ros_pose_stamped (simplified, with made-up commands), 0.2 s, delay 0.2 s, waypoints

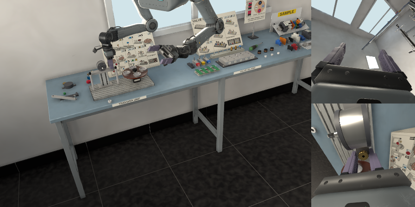R 281 -279 978, 0 1 -100, -50 -87 0, 33. L 423 290 1243, 96 -6 28, 18 90 -40, 94. Base. Camera 1477 1243 1871, -61 -58 -55, -64 76 -9
right_pose: {position: {x: 0.2809, y: -0.2785, z: 0.9785}, orientation: {x: -0.967, y: 0.257, z: 0.003, w: 0.002}}
right_gripper: {position: 0.0328}
left_pose: {position: {x: 0.4226, y: 0.2899, z: 1.2425}, orientation: {x: -0.109, y: 0.591, z: -0.197, w: 0.774}}
left_gripper: {position: 0.0940}
base: {forward: 0.0000, left: 0.0000, turn_left: 0.000}

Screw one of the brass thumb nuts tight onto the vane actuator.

right_pose: {position: {x: 0.2804, y: -0.2790, z: 0.9789}, orientation: {x: -0.965, y: 0.261, z: 0.003, w: 0.002}}
right_gripper: {position: 0.0000}
left_pose: {position: {x: 0.4226, y: 0.2900, z: 1.2426}, orientation: {x: -0.109, y: 0.591, z: -0.197, w: 0.774}}
base: {forward: -0.0006, left: 0.0004, turn_left: 0.000}
